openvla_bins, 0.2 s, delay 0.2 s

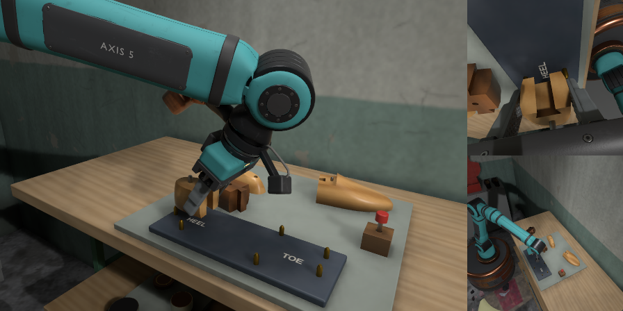R -49 71 526, -48 69 54, -53 27 -81, 55. Base. Camera 1156, 3 -94 -33

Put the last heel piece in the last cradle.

128 135 130 128 128 128 104 128 128 128
